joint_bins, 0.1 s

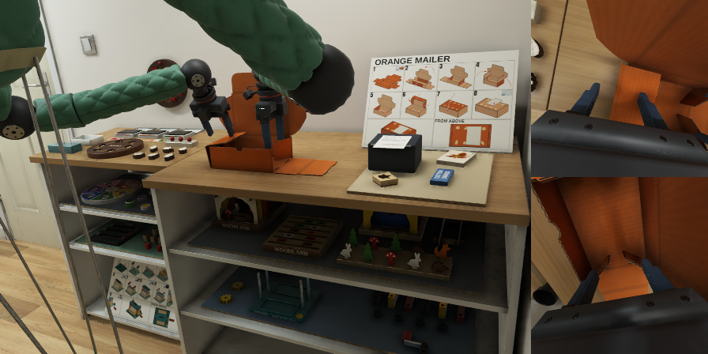R joints 41 28 -56 86 47 -90 -50, 797 -146 78, 3 0 -100, 100 7 3, 77. L joints 31 20 -50 95 17 -85 52, 792 46 96, 41 3 -91, 7 -100 0, 68. Torso joints 916. Base. Camera -277 -783 400, 80 51 -33, 50 -86 -9

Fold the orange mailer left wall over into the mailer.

128 128 128 128 128 128 128 178 127 127 126 126 123 131 129 147 128 128 128 128
